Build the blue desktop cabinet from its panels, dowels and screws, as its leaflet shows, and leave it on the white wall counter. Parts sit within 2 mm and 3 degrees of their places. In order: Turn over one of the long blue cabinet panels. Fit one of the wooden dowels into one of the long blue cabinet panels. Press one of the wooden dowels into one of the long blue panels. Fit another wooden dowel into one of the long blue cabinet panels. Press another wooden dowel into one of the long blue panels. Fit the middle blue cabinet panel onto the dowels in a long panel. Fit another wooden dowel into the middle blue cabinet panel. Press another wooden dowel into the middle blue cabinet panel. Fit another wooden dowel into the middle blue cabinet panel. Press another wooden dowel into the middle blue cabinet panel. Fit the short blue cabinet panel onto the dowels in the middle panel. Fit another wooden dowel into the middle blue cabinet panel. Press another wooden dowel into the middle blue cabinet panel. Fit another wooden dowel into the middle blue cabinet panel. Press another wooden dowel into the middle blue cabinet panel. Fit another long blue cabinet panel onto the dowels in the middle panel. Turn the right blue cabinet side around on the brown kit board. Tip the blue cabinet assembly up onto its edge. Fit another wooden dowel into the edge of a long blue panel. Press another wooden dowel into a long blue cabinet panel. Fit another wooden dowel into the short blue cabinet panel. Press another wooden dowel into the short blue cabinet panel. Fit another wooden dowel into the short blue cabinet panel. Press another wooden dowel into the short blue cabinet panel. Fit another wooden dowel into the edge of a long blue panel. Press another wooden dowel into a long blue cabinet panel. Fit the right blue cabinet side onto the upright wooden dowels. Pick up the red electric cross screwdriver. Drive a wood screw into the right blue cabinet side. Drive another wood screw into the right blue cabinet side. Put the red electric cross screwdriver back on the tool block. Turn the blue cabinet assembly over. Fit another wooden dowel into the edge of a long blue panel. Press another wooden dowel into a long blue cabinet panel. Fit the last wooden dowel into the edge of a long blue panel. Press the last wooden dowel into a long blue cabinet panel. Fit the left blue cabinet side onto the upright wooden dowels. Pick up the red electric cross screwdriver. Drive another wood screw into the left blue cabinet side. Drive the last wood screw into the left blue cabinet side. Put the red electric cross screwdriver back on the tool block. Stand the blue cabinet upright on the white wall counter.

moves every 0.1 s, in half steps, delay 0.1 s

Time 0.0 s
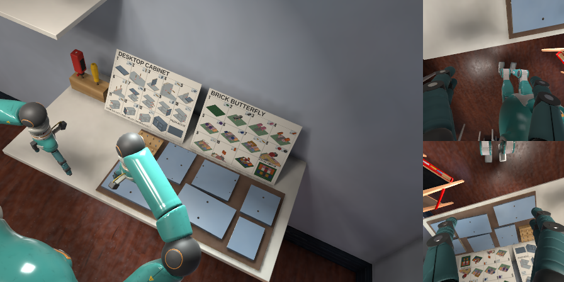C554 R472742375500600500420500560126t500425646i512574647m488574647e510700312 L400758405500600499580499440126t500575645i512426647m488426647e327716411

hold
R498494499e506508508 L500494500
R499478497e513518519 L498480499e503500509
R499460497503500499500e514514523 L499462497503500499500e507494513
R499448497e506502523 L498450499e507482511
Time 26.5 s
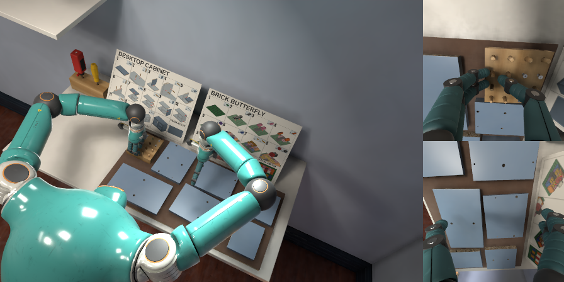C554 R529785427500600500540500592126t500412638i512586639m488586639e565713362 L462807454500600500541500591014t500516645i512485647m488485647e389736446

hold
hold
Lt500497500i500504500m500504500
Lt500496500i500505500m500505500
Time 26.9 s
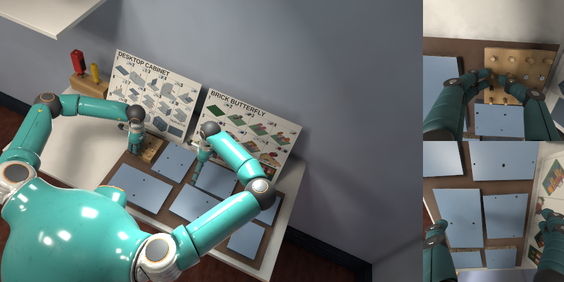C554 R529785427500600500540500592126t500412638i512586639m488586639e565713362 L462808454500600500541500591014t500516645i512485647m488485647e389736446

Lt500496500i500505500m500505500
Lt500496500i500505500m500505500
Lt500496500i500505500m500505500
Lt500496500i500505500m500505500
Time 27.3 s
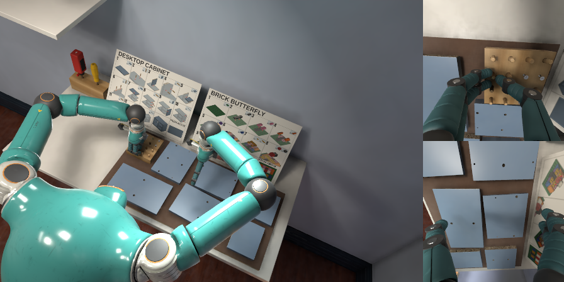C554 R529785427500600500540500592126t500412638i512586639m488586639e565713362 L462808454500600500541500591004t500512645i512490647m488490647e389736446

Lt500500499i500502499m500501499
Lt500497498i500504497m500502498
L500502500t500495497i500505497m500502498
Lt500495498
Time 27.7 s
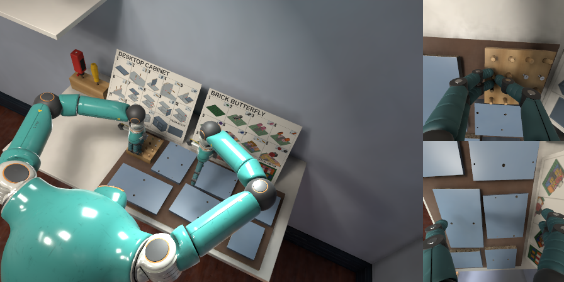C554 R529785427500600500540500592126t500412638i512586639m488586639e565713362 L462808454500600500541500591000t500511645i512492647m488494646e389736446

hold
Lm500501500
hold
Li500505498
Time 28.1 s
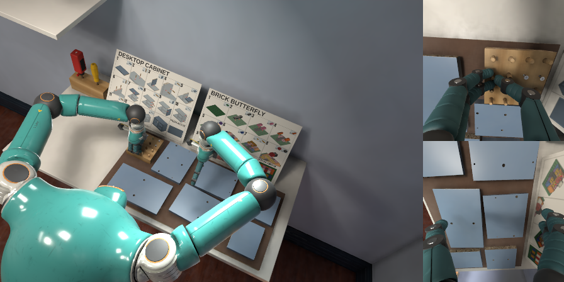C554 R529785427500600500540500592126t500412638i512586639m488586639e565713362 L462808454500600500541500591000t500509644i512492646m488496645e389737446

Lm500501500
L500498500
L500496500
L500490500
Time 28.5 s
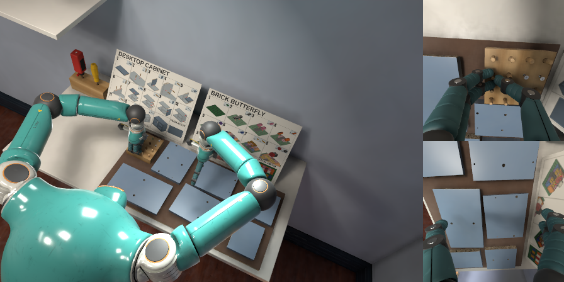C554 R529785427500600500540500592126t500412638i512586639m488586639e565713362 L462808454500600500541500591000t500509644i512492646m488497645e389737446

L500482500
L500470500
L500458500
L500462500
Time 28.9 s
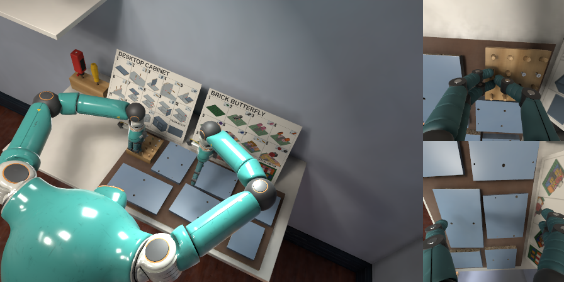C554 R529785427500600500540500592126t500412638i512586639m488586639e565713362 L462804454500600500541500591000t500509644i512492646m488497645e388735446

L500482500
hold
hold
L501500496
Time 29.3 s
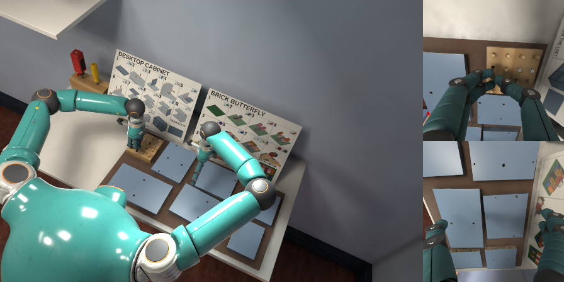C554 R529785427500600500540500592126t500412638i512586639m488586639e565713362 L462799454500600500541500591000t500509644i512492646m488497645e388732446

L510496474
L520494448497500501500
L529490421
L535486402496498501500
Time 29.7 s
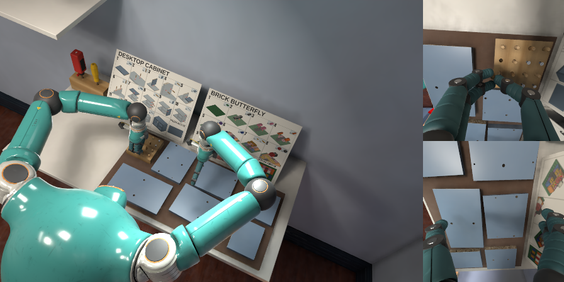C554 R529785427500600500540500592126t500412638i512586639m488586639e565713362 L465798446499600499541501591000t500509644i512492646m488497645e390732446

L535486400495498503500
L532490411495498503500
L525502434
L516514457
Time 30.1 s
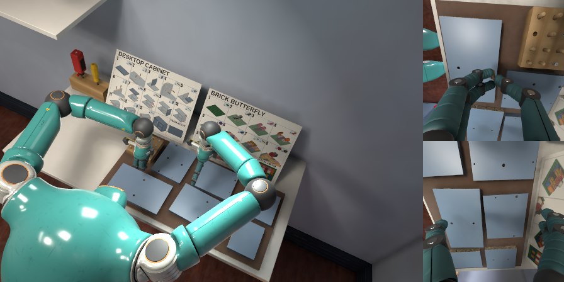C554 R529785427500600500540500592126t500412638i512586639m488586639e565713362 L472796426498600496540504592000t500509644i512492646m488497645e399732446

L507520479498500499500
L502518494
L500512500
L500506500
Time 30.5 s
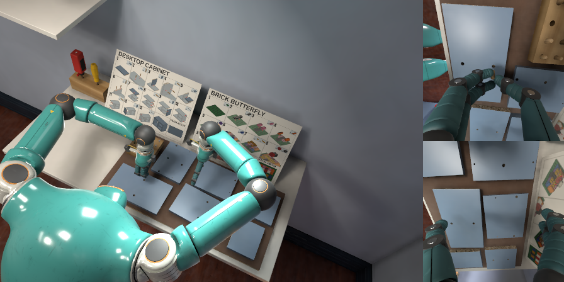C554 R529785427500600500540500592126t500412638i512586639m488586639e565713362 L473799422498600495540505592000t500509644i512492646m488497645e402735445

hold
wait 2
L500506500
L500514500503500499500
L500522500503500497500
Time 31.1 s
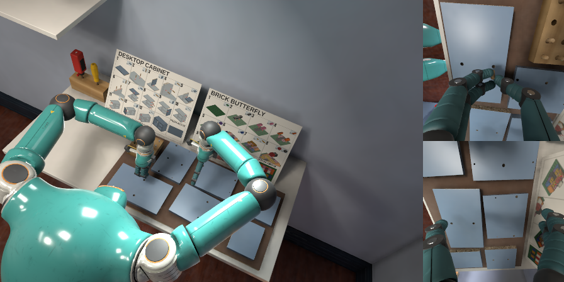C554 R529785427500600500540500592126t500412638i512586639m488586639e565713362 L473800422498600495540505592000t500509644i512492646m488497645e402736445

L501524498504500495500
L498526499504500495500
L498526499503500497500
L500518500
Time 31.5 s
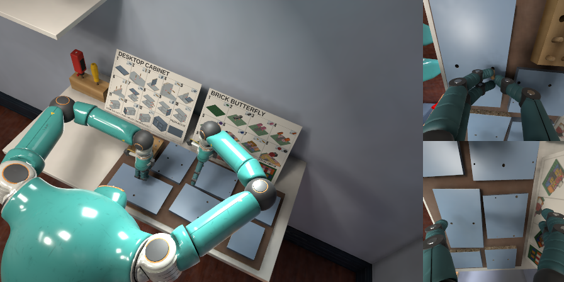C554 R529785427500600500540500592126t500412638i512586639m488586639e565713362 L473806422501600498540501592000t500509644i512492646m488497645e401739445

L502508501
L500504500
L501504498
L500504500
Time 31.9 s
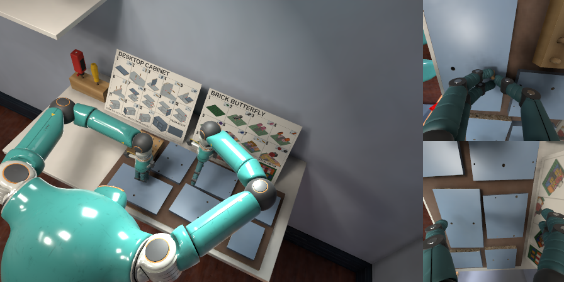C554 R529785427500600500540500592126t500412638i512586639m488586639e565713362 L473808422502600498540501592000t500509644i512492646m488497645e401740444

L500504500
Lt500497499i500506498
L500502500
Lt500499500i500504498m500499500
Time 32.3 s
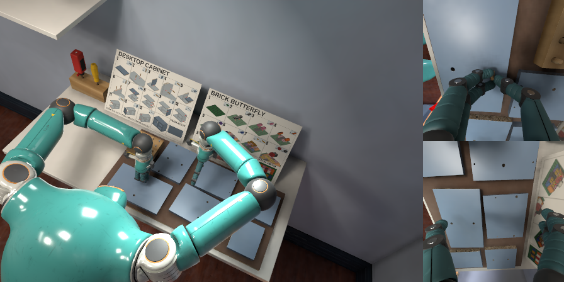C554 R529785427500600500540500592126t500412638i512586639m488586639e565713362 L473808422502600498540501592000t500509644i512492646m488497645e401740444

hold
Lt500500501i500503499m500498501
Lt500499500
Lt500498499i500502500
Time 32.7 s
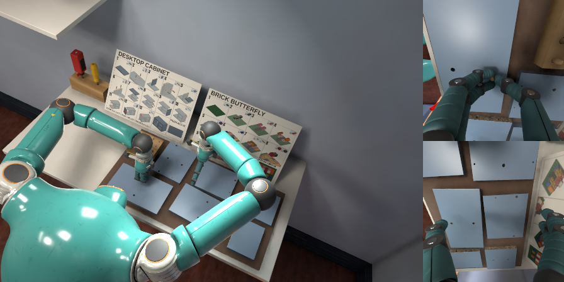C554 R529785427500600500540500592126t500412638i512586639m488586639e565713362 L473809422502600498540501592000t500510645i512493646m488496645e401740444

hold
hold
Li500501499
Lt500502500i500498500m500496501
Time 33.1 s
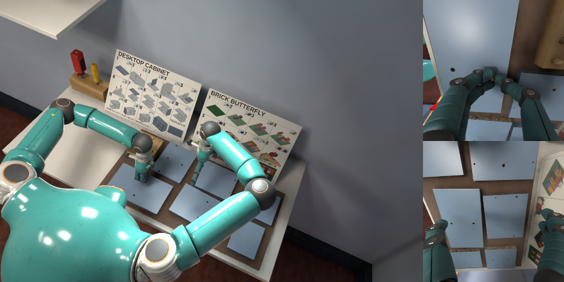C554 R529785427500600500540500592126t500412638i512586639m488586639e565713362 L473809422502600498540501592000t500509645i512493646m488495646e401740444

Lt500505501i500494501m500492501
Lt500506501i500493501m500491501
Li500493500
Li500497500
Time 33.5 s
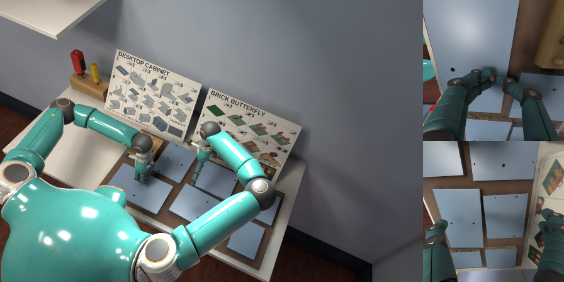C554 R529785427500600500540500592126t500412638i512586639m488586639e565713362 L473809422502600498540501592008t500513645i512489647m488489647e401740444

hold
hold
L500498500
L500496500
L500492500
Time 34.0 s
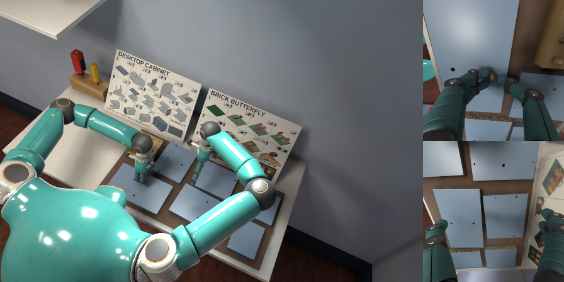C554 R529785427500600500540500592126t500412638i512586639m488586639e565713362 L473808422502600498540501592013t500516646i512486647m488486647e401740444

L500490500
L500492500
L500496500
hold
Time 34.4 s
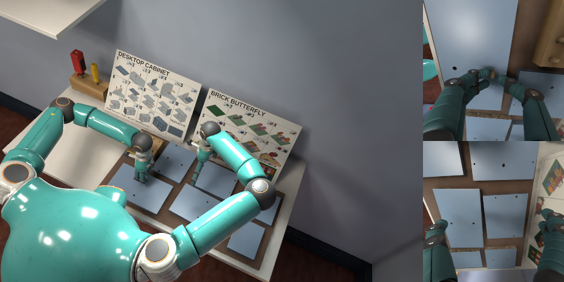C554 R529785427500600500540500592126t500412638i512586639m488586639e565713362 L473807422502600498540501592013t500516646i512486647m488486647e401739445

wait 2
L500498500
L500486500
L498476499
L494482494497500503500
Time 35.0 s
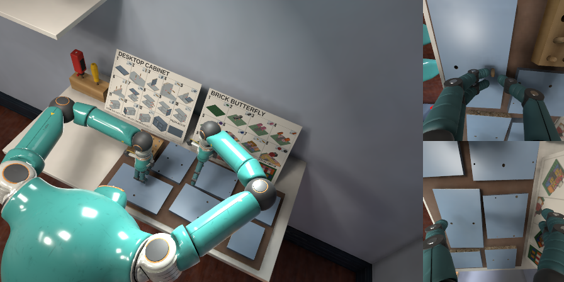C554 R529785427500600500540500592126t500412638i512586639m488586639e565713362 L473805422502600498540501592013t500516646i512486647m488486647e401739445

L490496486496500505500
L492502485496500505500
L493502487496500505500
L495504494497500503500
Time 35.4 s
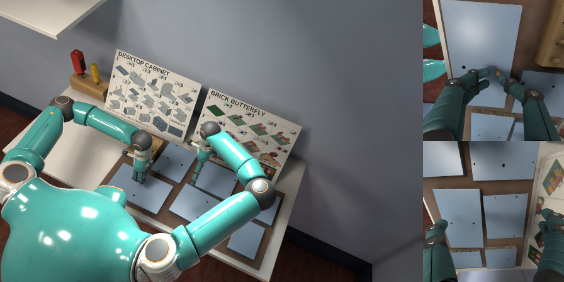C554 R529785427500600500540500592126t500412638i512586639m488586639e565713362 L471803419498600496540504592013t500516646i512486647m488486647e401738445

L498506499
L500508500
L500510500
L500512500
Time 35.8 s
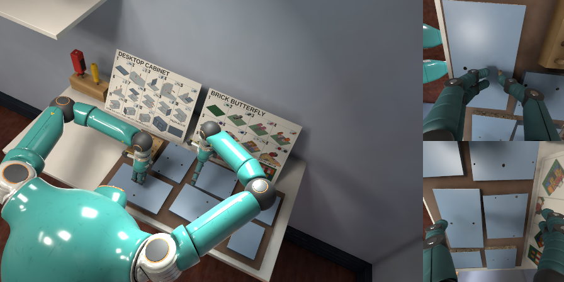C554 R529785427500600500540500592126t500412638i512586639m488586639e565713362 L471805419498600495540505592013t500516646i512486647m488486647e401738445

L500514500
L500516500
L498518499
L499522497t500502501
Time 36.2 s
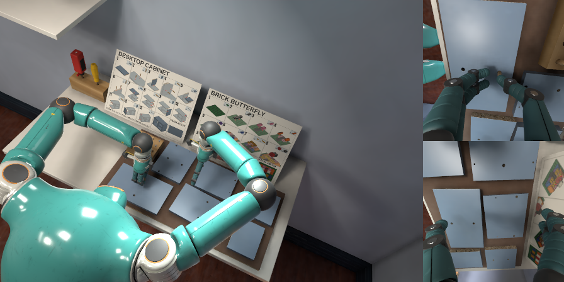C554 R529785426500600500540500592126t500412638i512586639m488586639e565713362 L471806419498600496540505592011t500514644i512486647m488486647e401740444

L499522497
L499520497t500504502
Lt500505503
Lt500506504
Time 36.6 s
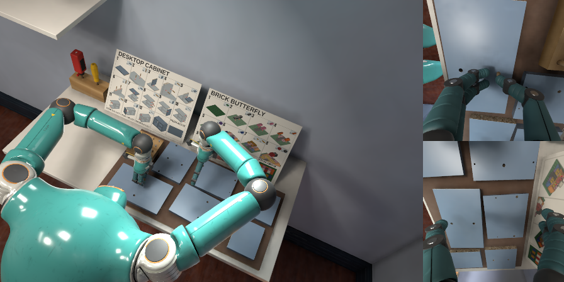C554 R529786426500600500540500592126t500412638i512586639m488586639e565713362 L471808419498600496540504592010t500512643i512486647m488486647e401740444

Lt500507504
L497510497t500508504
L497484501t500509504
L500458513e496468505
L501444544503500499500t500502501
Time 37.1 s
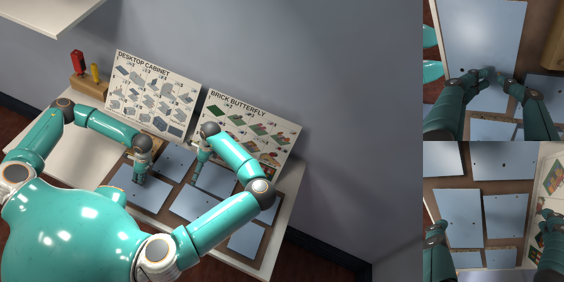C554 R529786426500600500540500592126t500412638i512586639m488586639e565713362 L471806419498600495540505592014t500517646i512486647m488486647e401740445

L494452574t500497499
L491470591503502499500t500496498
L491480598503502497500
L492490592505502497500
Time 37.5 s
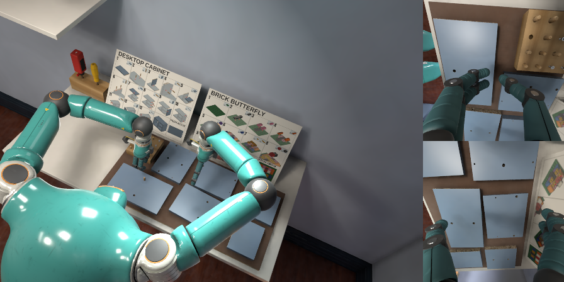C554 R529785426500600500540500592126t500412638i512586639m488586639e565712362 L470797433499600497540503592015t500517647i512486647m488486647e397732446

L495500578
L497516551
L499530525
R500502500 L500530508
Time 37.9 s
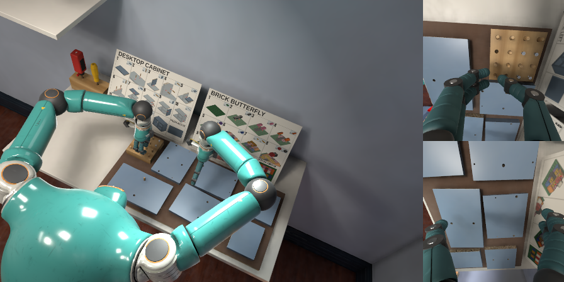C554 R529785427500600500540500592126t500412638i512586639m488586639e565713362 L469797451500600499541501591013t500516646i512486647m488486647e395733446

L499520502
L500512500
hold
L500504500
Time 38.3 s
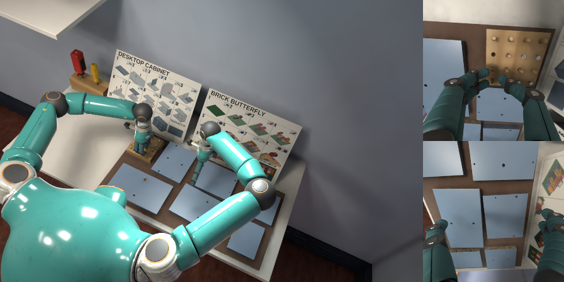C554 R529785427500600500540500592126t500412638i512586639m488586639e565713362 L469801451500600500541500591013t500516646i512486647m488486647e395734446

hold
hold
hold
L501506498
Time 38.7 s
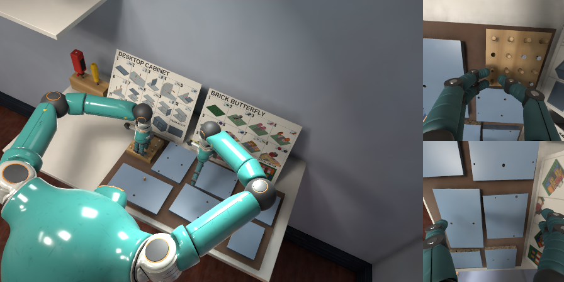C554 R529785427500600500540500592126t500412638i512586639m488586639e565713362 L469802451500600500541500591013t500516646i512486647m488486647e395734446

L499514497
L499520497
L500522500503500499500
L500520500
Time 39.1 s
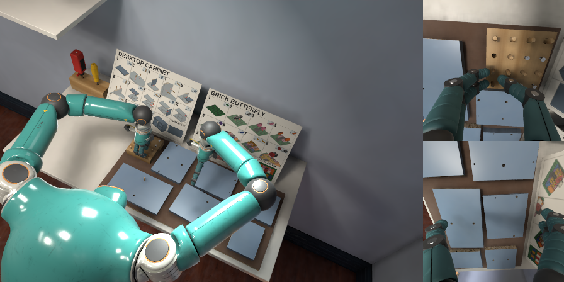C554 R529785427500600500540500592126t500412638i512586639m488586639e565713362 L469805451500600500541500591013t500516646i512486647m488486647e395736446

L500516500500500500500
L500510500
hold
L500502500
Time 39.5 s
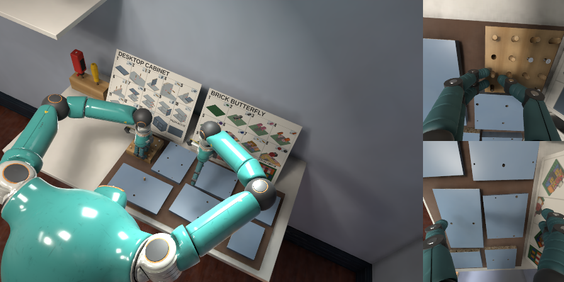C554 R529785427500600500540500592126t500412638i512586639m488586639e565713362 L469808451500600500541499591013t500516646i512486647m488486647e395737445

Lt500496500i500505500m500505500
Lt500495500i500506500m500506500
Lt500495500i500506500
Lt500495500i500506500m500506500
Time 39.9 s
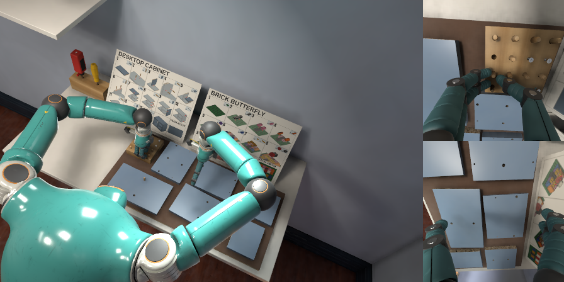C554 R529785427500600500540500592126t500412638i512586639m488586639e565713362 L469808451500600500541499591006t500512646i512490647m488489647e395737445

Lt500495500i500506500m500506500
Lt500498499i500502499m500502499
Lt500496497i500505497m500502498
Lt500494497i500506497m500502498
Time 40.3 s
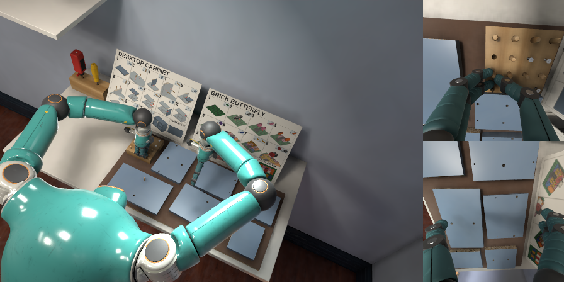C554 R529785426500600500540500592126t500412638i512586639m488586639e565713362 L469808451500600500541500591000t500510645i512491647m488495646e395737445

Li500506497
Li500507497m500502499
hold
hold
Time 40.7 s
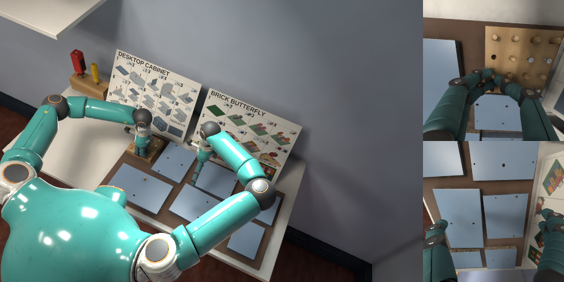C554 R529785427500600500540500592126t500412638i512586639m488586639e565713362 L469808451500600500541499591000t500508645i512491647m488496645e395737445

hold
L500500500
L500498500
L500496500
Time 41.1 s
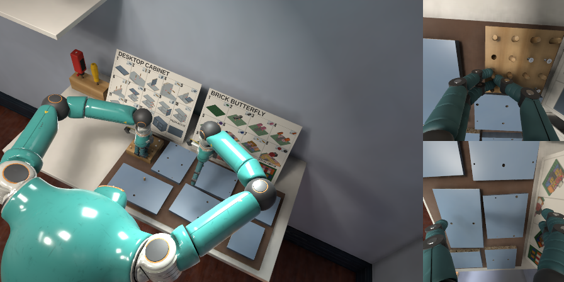C554 R529785427500600500540500592126t500412638i512586639m488586639e565713362 L469808451500600500541499591000t500508645i512491647m488497645e395737445

L500494500
L500488500
L500480500
L500466500
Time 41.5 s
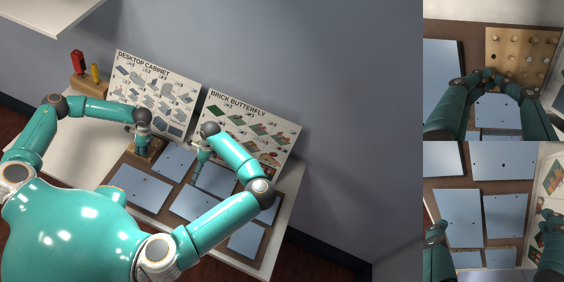C554 R529785427500600500540500592126t500412638i512586639m488586639e565713362 L469806451500600501541499591000t500508645i512491647m488497645e395737446

L500458500
L500470500
L500490500
hold
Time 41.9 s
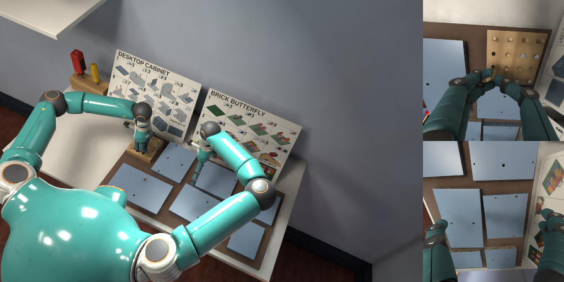C554 R529785427500600500540500592126t500412638i512586639m488586639e565713362 L469799451500600501541499591000t500508645i512491647m488497645e394733446

hold
L498498472
L497496441497500501500
L494496410
L494494391497500501500
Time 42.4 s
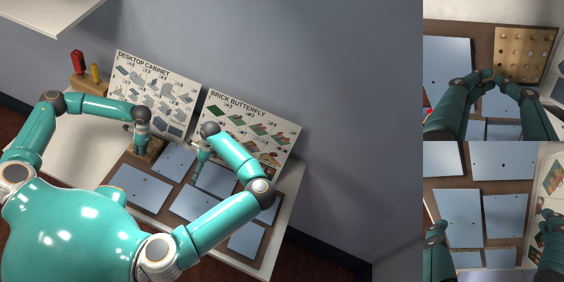C554 R529785427500600500540500592126t500412638i512586639m488586639e565713362 L469798445500600500541500591000t500508645i512491647m488497645e394733446

L492494382496500501500
L494492383495500503500e523498499
L494494391e530498499
L494496404496502501500
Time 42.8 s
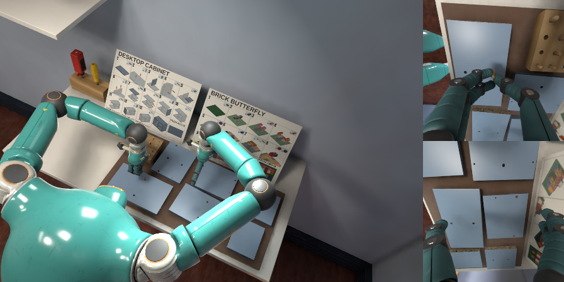C554 R529785427500600500540500592126t500412638i512586639m488586639e565713362 L467797420499600497541503591000t500508645i512491647m488497645e397733446

L495506427
L498514453497500501500
L499520477
L500518494
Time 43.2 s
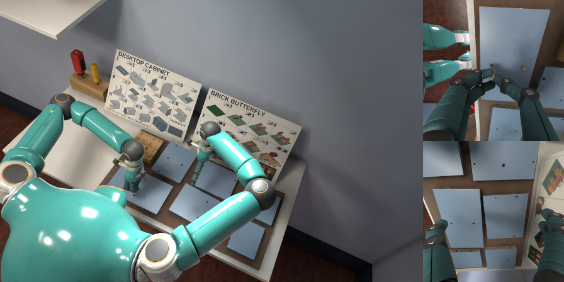C554 R529785427500600500540500592126t500412638i512586639m488586639e565713362 L466798404498600496542505591000t500508645i512491647m488497645e403735445

L500512500
L500508500
hold
hold
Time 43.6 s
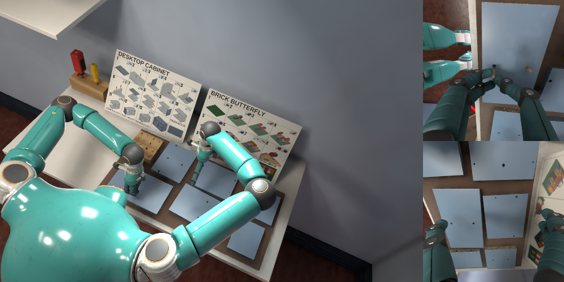C554 R529785427500600500540500592126t500412638i512586639m488586639e565713362 L465801403498600495541505591000t500508645i512491647m488497645e403737445

hold
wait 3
Lt500496499i500508497
hold
L500504500
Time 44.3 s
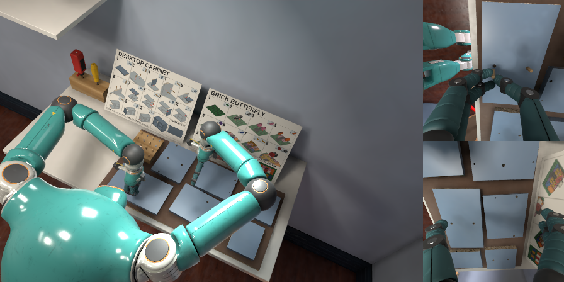C554 R529785427500600500540500592126t500412638i512586639m488586639e565713362 L465801403498600495542505591000t500509645i512491647m488497645e403737445

L500510500
L500520500503500499500
L499528502
L499528502503500499500
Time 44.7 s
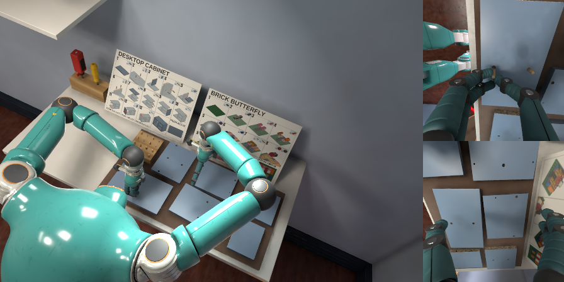C554 R529785427500600500540500592126t500412638i512586639m488586639e565713362 L465804403498600496542504591000t500509645i512491647m488497645e403739444

L500518500
L500508500
L500504500
L500504500
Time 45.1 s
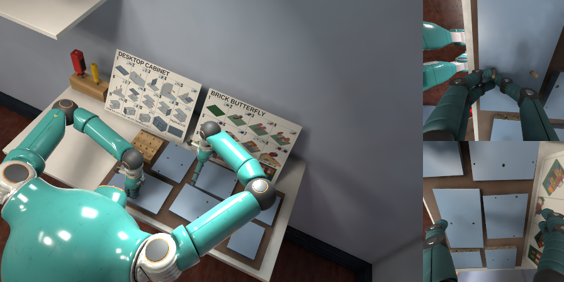C554 R529785427500600500540500592126t500412638i512586639m488586639e565713362 L465807403499600497542503591000t500509646i512491647m488497645e403741444

L500504500
L500504500
hold
hold
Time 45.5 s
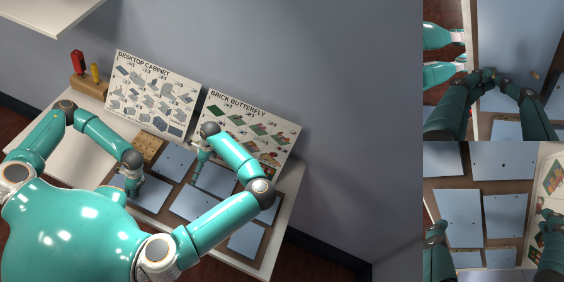C554 R529785427500600500540500592126t500412638i512586639m488586639e565713362 L465808403499600497542503591000t500508645i512491647m488497645e403742444

hold
hold
L500498500t500498499i500503499
L500482500t500501500i500499500m500499500
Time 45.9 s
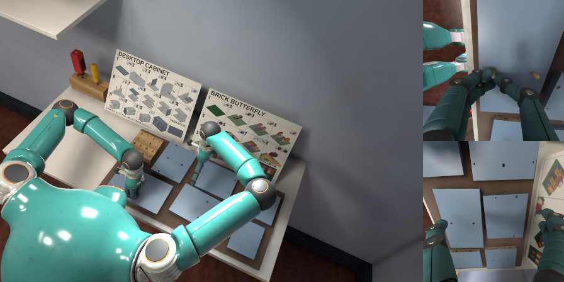C554 R529785427500600500540500592126t500412638i512586639m488586639e565713362 L465808403499600497542503591000t500508645i512491647m488497645e403742444

L500468500t500502500i500498500m500498500
L494474494498500499500t500503500i500497500m500496500
L485492487497500501500t500504500i500496500m500495501
L485502487497500503500t500505500i500496500m500493501
